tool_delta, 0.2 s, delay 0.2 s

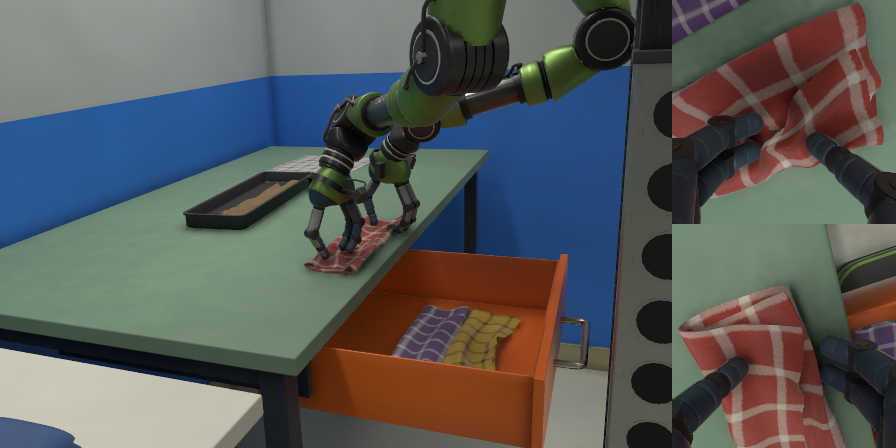R 89 386 1307, -5 100 4, 81 6 -58, 52, tips 0 -35 146, 12 34 146, -12 33 146. L -20 382 1143, 2 100 5, -78 4 -62, 32, tips 0 25 146, 12 -24 146, -12 -25 146. Base. Camera 1204, -1 28 96, 100 5 0

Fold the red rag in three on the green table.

R500500500500500500501i500500500m500501500 L499499503497499500499t500499500i500500500m500500500 B500500500
